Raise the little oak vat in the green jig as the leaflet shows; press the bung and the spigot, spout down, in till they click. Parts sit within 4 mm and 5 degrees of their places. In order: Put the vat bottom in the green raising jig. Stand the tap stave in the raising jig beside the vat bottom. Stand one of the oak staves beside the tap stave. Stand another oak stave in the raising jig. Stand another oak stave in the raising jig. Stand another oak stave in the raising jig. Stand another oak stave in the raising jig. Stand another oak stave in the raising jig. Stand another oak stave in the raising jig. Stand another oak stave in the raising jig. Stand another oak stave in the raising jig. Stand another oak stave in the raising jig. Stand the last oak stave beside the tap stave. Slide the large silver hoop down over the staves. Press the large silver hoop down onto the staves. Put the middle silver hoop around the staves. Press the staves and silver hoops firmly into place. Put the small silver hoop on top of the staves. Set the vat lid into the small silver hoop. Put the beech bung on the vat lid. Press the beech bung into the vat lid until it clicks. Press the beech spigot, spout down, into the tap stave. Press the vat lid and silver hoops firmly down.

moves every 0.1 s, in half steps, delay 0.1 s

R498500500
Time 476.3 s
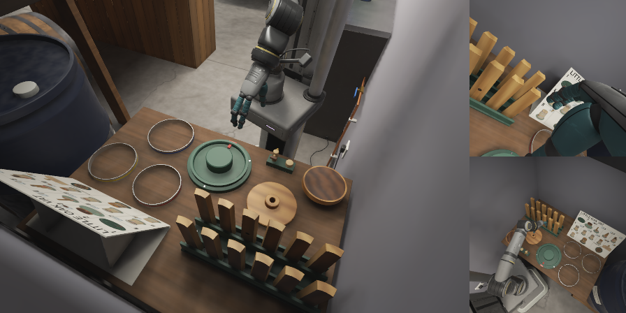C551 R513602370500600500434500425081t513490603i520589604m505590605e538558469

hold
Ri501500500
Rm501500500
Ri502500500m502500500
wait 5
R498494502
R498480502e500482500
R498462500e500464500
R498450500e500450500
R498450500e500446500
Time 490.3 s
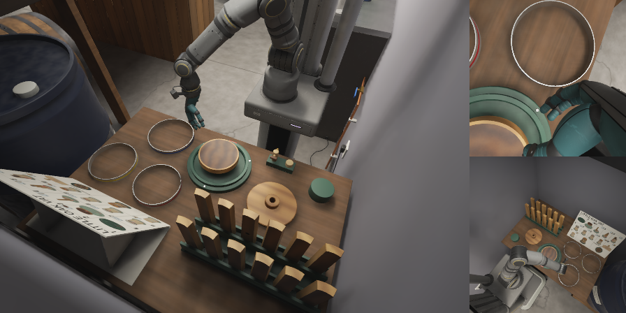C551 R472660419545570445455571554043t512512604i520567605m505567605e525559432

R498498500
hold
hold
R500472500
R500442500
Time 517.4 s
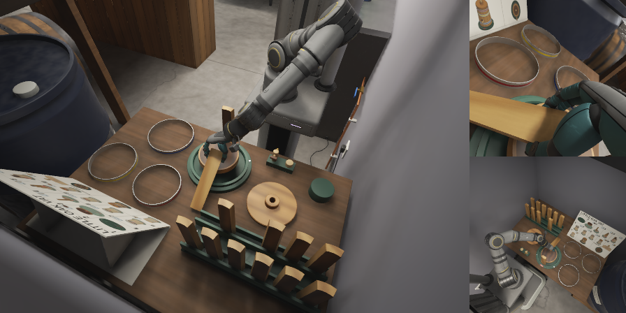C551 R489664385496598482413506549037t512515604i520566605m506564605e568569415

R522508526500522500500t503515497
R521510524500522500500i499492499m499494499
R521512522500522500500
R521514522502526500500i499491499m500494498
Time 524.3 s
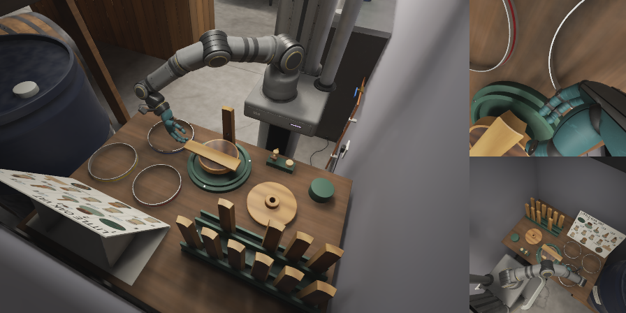C551 R458672415580509441493600505034t513517604i520563605m505562605e489599436

hold
hold
R497498481500490498500
R495498465499482496500
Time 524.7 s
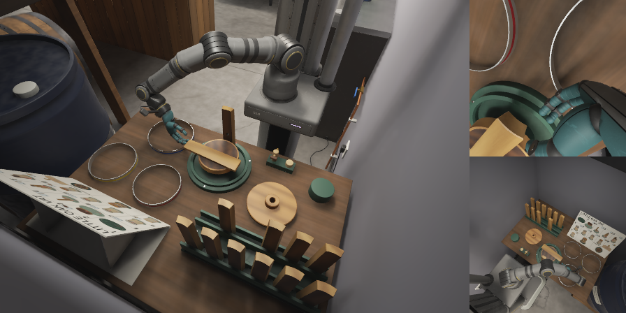C551 R458672415581509442493600505034t513517604i520563605m505562605e489599436

R499498455499478496500
R505498456499480496500
R516498464
R525500470498494498500
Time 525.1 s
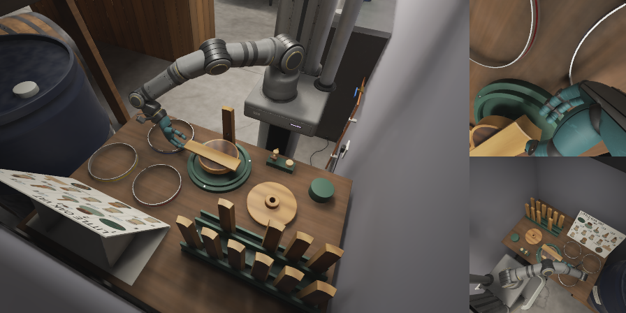C551 R459672409587507451494600504034t513517604i520563605m505562605e489603435

R532500477
R531500481t500502500i500498500m500498500
R522498487t500507500i500492500m500492500
Rt500511500i500489500m500489500
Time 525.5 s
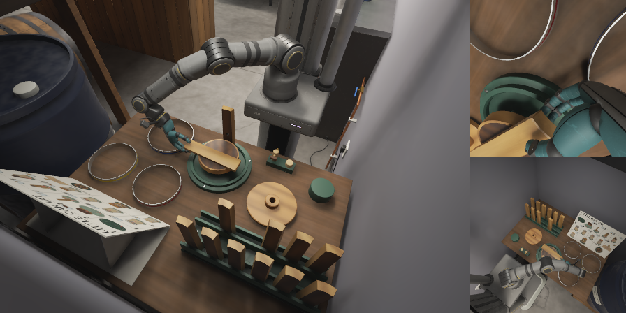C551 R463672405588506452495600503032t513517604i520562605m505561605e491601432

Rt500510500i500488500m500489500
Rt500508500i500495500m500495500
R502500500t500499500i500499500m500499500
Rt501510497i499496498m499495498
Rt502520492i498490496m499490495
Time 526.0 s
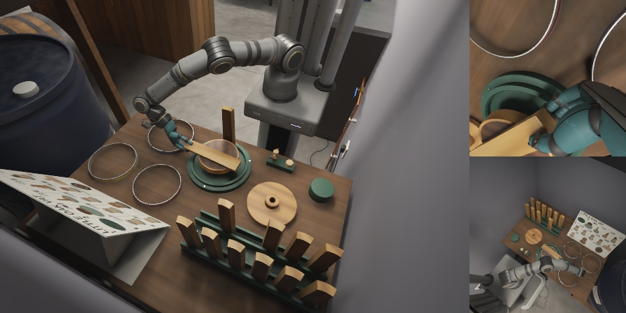C551 R464672404588506452495600503016t513524605i520552606m506553606e491600431

R500496500t503528488i498486495m499487493
R498482500i498487495
R498466500502500502500t503527488i498486495m499486493
R491448503505498509500
R485434506509498518500
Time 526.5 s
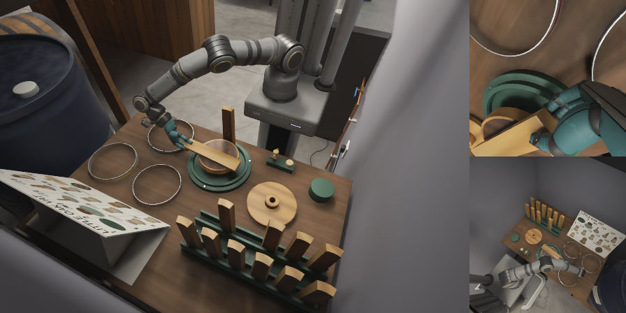C551 R464669404587507452495600504013t513526604i520551605m504551605e492596431

R472418512516498529500
R461406516520498540500
R454398519525498547500
R452396519526498551500
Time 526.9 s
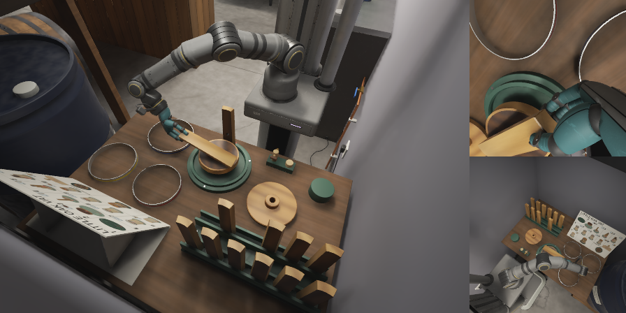C551 R459656406585526454477597513013t513526604i520550605m504551604e499583430

R453398513526498551500e559434487
R454402507524494550500
R456416497519480548500
R457432487511464542500
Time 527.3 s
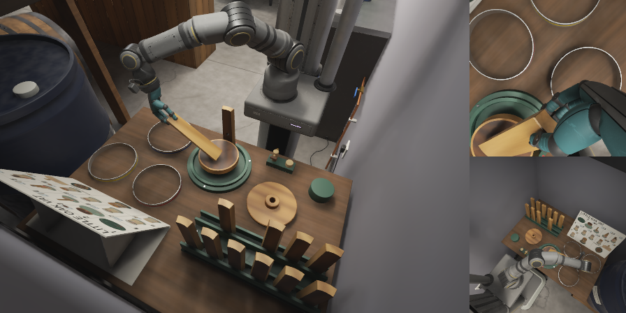C551 R452642409575553461453585524013t513525604i520550605m504551604e506575428

R461446478504446537500
R464456470501434533500
R467464464499426530500
R470468461499424530500
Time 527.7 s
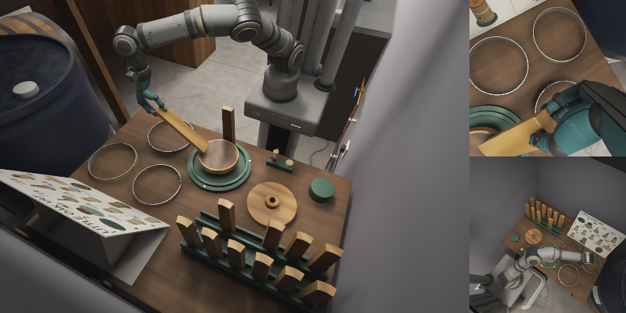C551 R445633407568571482429570512013t513525604i520550605m504551604e509573427

R474470461499424530500
R479472466497424530500t503528487m501488495
R490474474497424530500
R503476482496424528500
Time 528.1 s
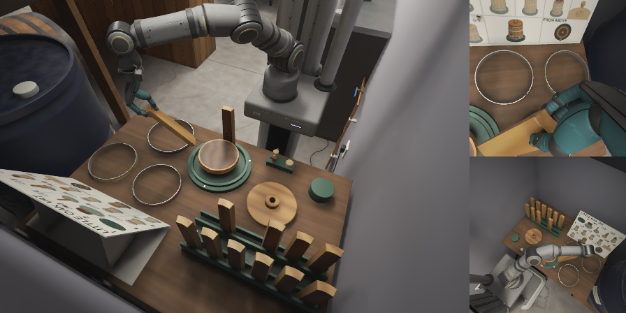C551 R440628401555583510420556478013t513526604i520550605m504551604e509573426

R528478500488428524500
R554482519481434519500
R575488536477440515500
R586492544478444513500
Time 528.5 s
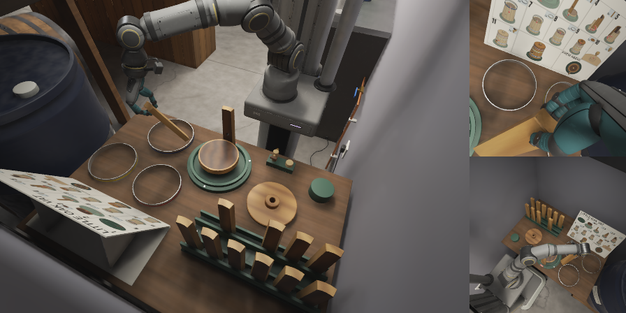C551 R442625401535591524430542443013t513526604i521551605m506551605e517564430

R590496547478448511500
R592498547478450509500
R591498549480450509500
R591498549480450509500
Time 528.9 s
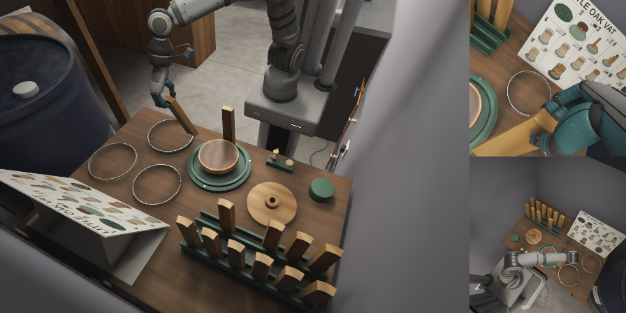C551 R456624408521596520449528419013t513526604i521551605m506552605e530553444

R589498549480450509500
R589498549478450509500
R587496550478448509500
R587496550478450509500
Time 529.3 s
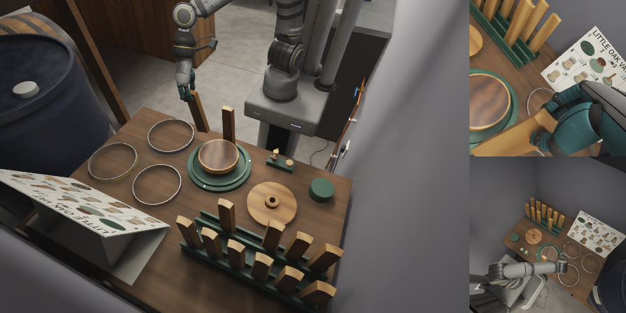C551 R473624417508599512477513404013t513526604i521551605m506552605e544548462

R584496548480452509500e555506576
R576498543483456507500e548510568
R552498529489470504500
Rt504527487i497486494m498486493
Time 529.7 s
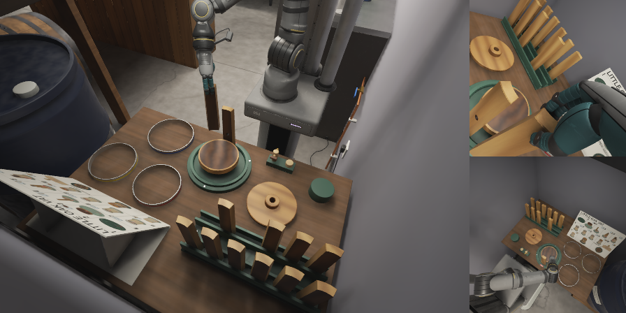C551 R485624424501600502501502400013t512526604i521551605m506552605e551549471

hold
R500500500500498498500
R498500500
hold
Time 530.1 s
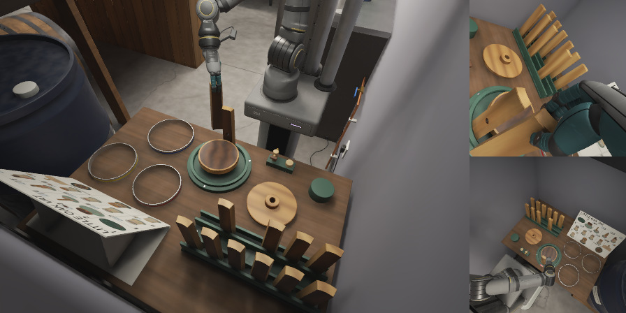C551 R489624426500600500507500400013t513526604i520551605m505552605e553550474

hold
R498510489
R499522480
R498534471502502500500
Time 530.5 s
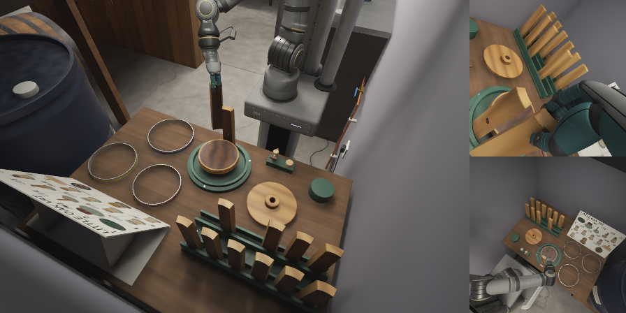C551 R489625425500600500508500400013t513526604i520551605m505551605e552549473

R499538467
R499538467
R498534471
R499524480
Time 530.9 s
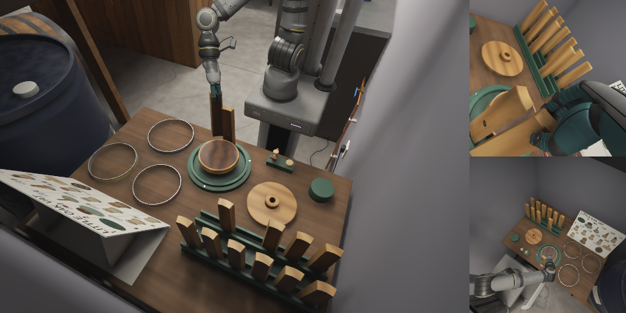C551 R489630421500600501507501400013t513526604i520551605m505551605e549549470

hold
hold
hold
hold
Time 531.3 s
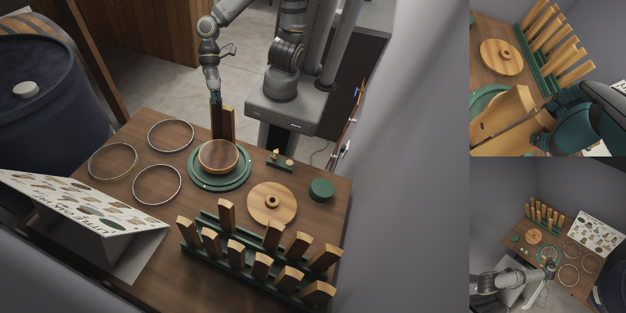C551 R489633418500600501507501400013t513526604i520551605m505551605e548548468

hold
hold
R498498498
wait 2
R499500492502502500500
R500500486
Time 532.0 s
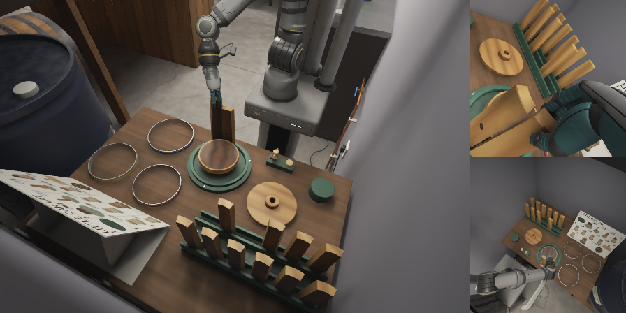C551 R489633418500600501507501400013t513526604i520551605m505551605e548548468

R499502482502502500500
R499502482
R498510486500502500500
R499518492
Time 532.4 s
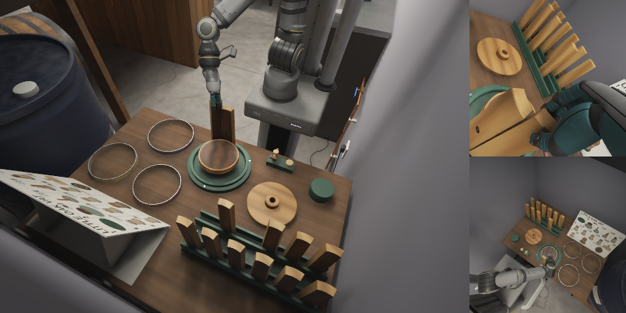C551 R489634416500600502506502400013t513526604i520551605m505551605e547548467

R501524496
R498522498
R498520498
R498516498t505527488
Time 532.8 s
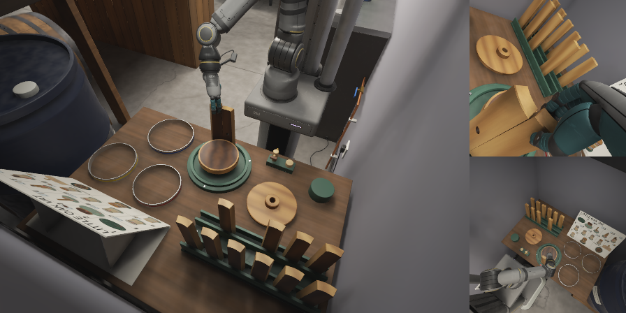C551 R489637415500600502505502400013t513526604i520551605m505551605e546548465

R500510500
hold
R500502500
hold
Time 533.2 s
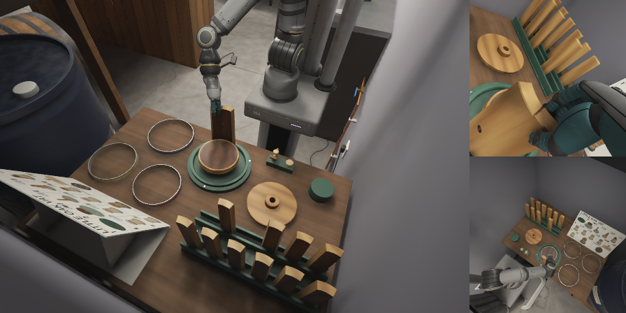C551 R489639415500600502505502400013t514526604i520551605m505551605e545548463

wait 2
Rt502515495i498493497m500493497
Rt501500500i500499500m500499500
Rt500499500i500501500m500501500
Rt500499500i500501500m500502500
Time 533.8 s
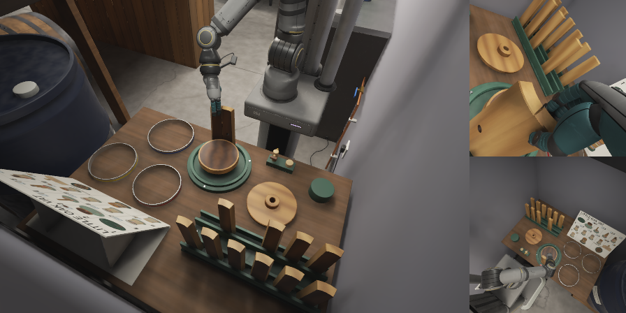C551 R489639415500600502505502400014t514525604i520552605m506551605e544548463

Rt500499500i500502500m500503500
Rt500498500i500503500m500503500
Rt499492500i500509500m500508500
Rt499494500
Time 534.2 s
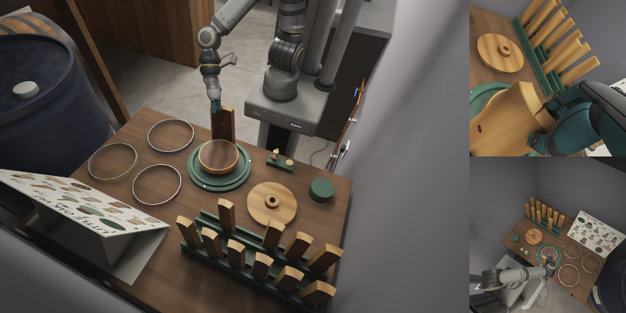C551 R489639415500600502505502400019t514523604i520554605m506554605e545548463

hold
Ri500502500
hold
hold
R498486498
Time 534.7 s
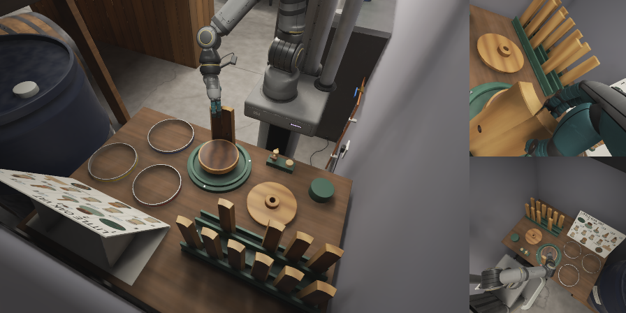C551 R489639415500600502505502400032t513517604i520562605m506561605e545548463

R498464498
R497442491
R495432479500504500500
R490442448500508500500
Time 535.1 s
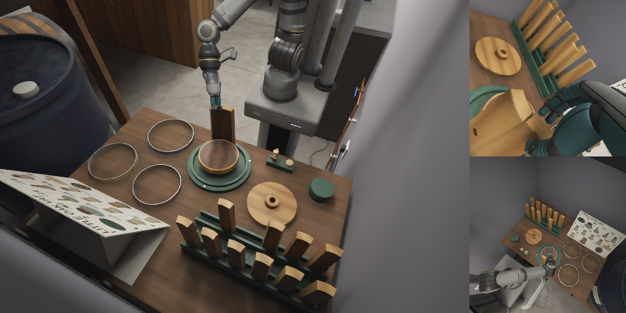C551 R488632414499600502505502400033t513517604i520562605m506561605e547548467

R485466406500514500500
R480488369500518500500
R478500347500522500500
R477504338498524500500
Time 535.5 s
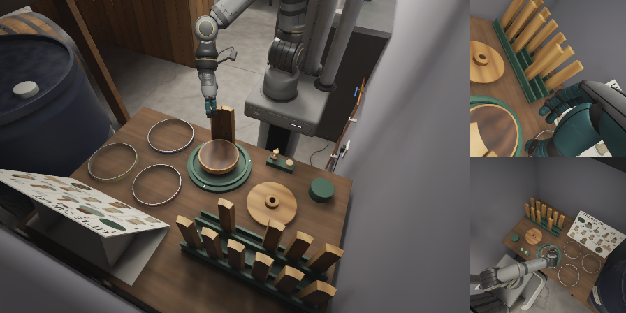C551 R486627399500600502497502400033t513517604i520562605m506561605e545548463

R476506336498524500500
R476506336496524499500
R476508336496524501500
R476506336496524501500
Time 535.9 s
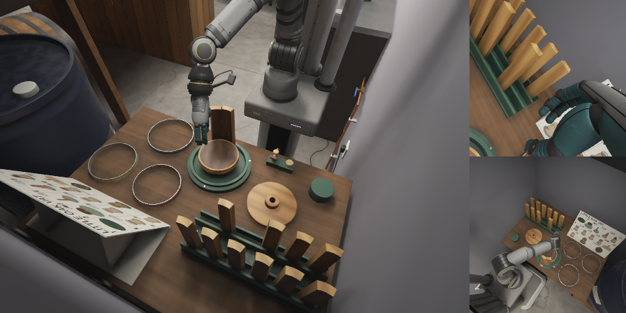C551 R482628372501600502483502401033t513517604i520562605m506561605e538550447

R476506336498524502500
R476506336498524502500
R476506336498524502500
R475508340496524501500
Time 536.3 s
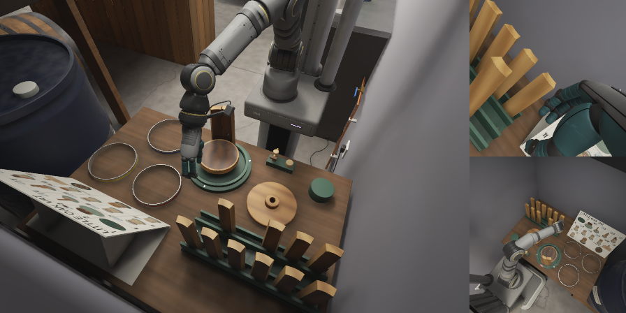C551 R478629345501600502470502405033t513517604i520562605m506561605e534558428

R476508344496522501500
R482516372498518502500
R490532409498512502500
R494536450
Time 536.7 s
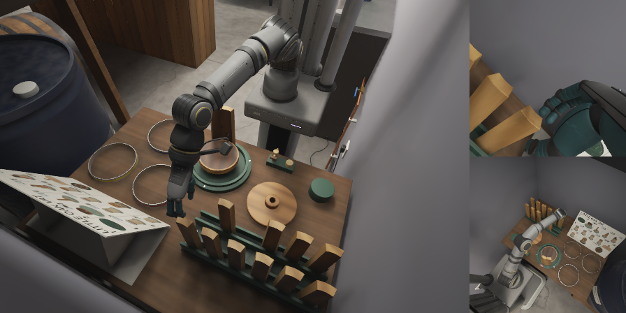C551 R474631319501600501458501409033t513517604i520562605m506561605e528580407

R495526479498504502500
hold
hold
hold
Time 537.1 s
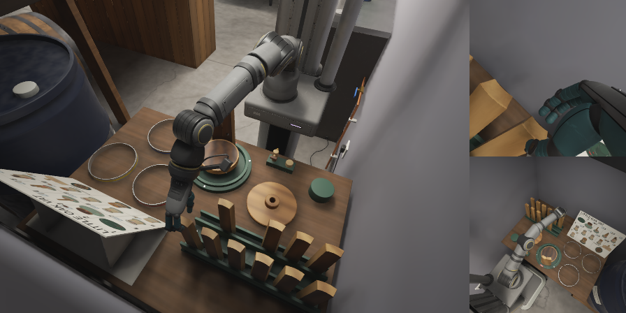C551 R474635316500600500457500410033t513517604i520562605m506561605e527584405

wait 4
R500498502
hold
hold
hold
R500514502
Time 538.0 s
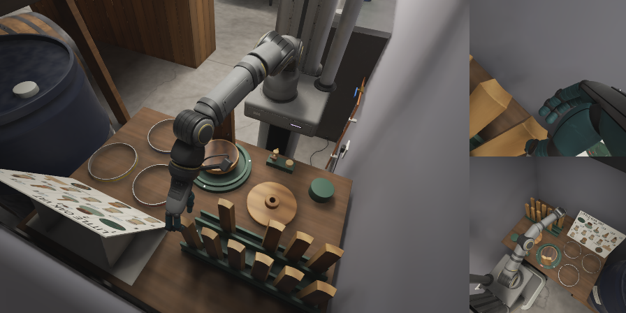C551 R474635317500600500457500410033t513517604i520562605m506561605e527584405

R500528500
R500540500
R500542500500498500500t500503500i500497500m500497500
R500530500t500509500i500492500m500491500
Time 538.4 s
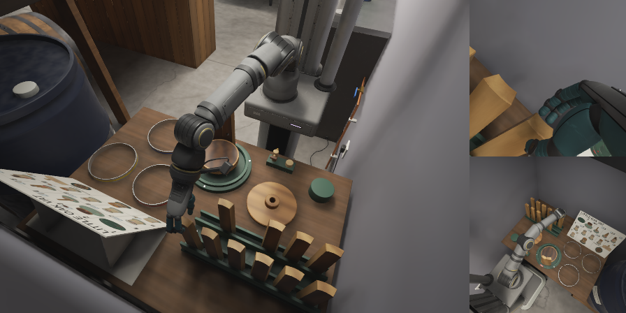C551 R474638317500600500457500410033t513517604i520562605m506561605e527584405

R498516502t500512500i500488500m500488500
Rt500509500i500491500m500494500
Rt500506499i499497499m500497499
Rt501514495i499495497m499494496
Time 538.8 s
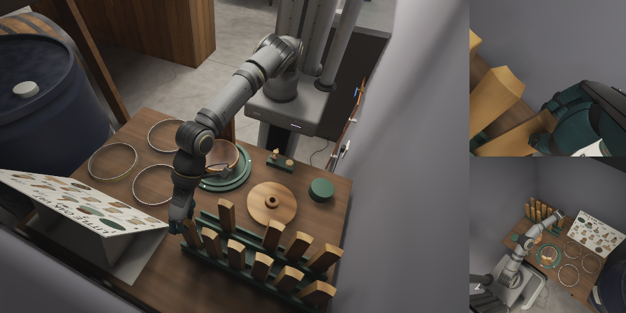C551 R474642316500600500457500410016t513525605i520553606m506552606e527585405

Rt502522491i498490496m499490495
Ri498489496m499490495
R500494500t502521491i498488496m499489495
R500474500
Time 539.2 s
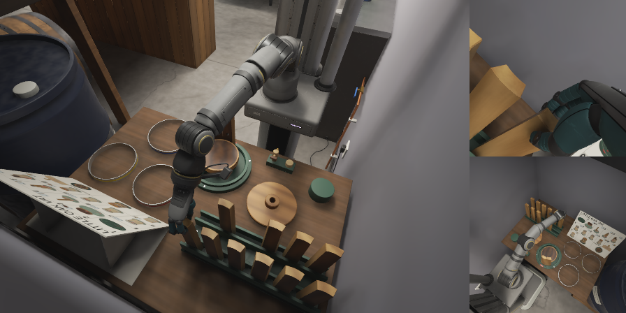C551 R474642316500600500457500410013t513527604i520553605m505552605e527585405

R500452500502500498500
R501434504504502499500
R504430513
R516446539e533444521
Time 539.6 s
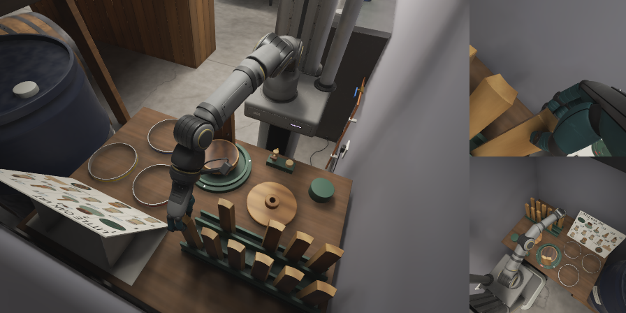C551 R474636316501600501457501410013t513527604i519553605m505552605e527585405

R532468568502500498500e554414541
R542486592
R548496603
R550500605
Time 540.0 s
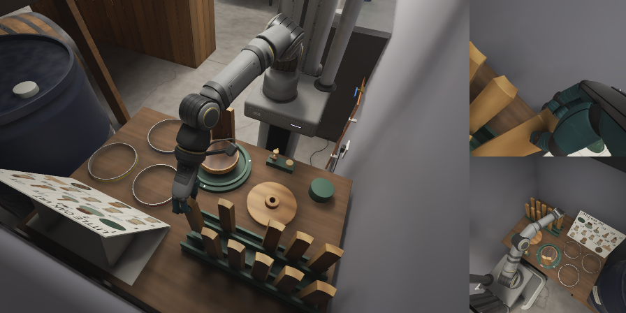C551 R479629327501600502457502410013t513527604i519553605m505552605e536569414

R548502605
R532502606502498500500
R507502608502496500500
R461502605502490498500t501521492
